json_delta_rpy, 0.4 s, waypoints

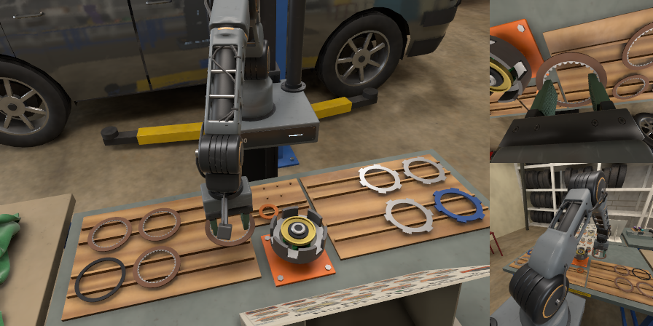R 540 -109 120, 0 0 -100, 10 -100 0, 54. Base. Camera 1009 -102 673, -77 5 -64, 11 99 -5

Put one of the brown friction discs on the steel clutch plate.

{"arm": {"position": {"x": 9.4, "y": 86.9, "z": 8.4}, "rotation": {"roll": 0.0, "pitch": 0.1, "yaw": 0.0}, "grip": 0.60}}
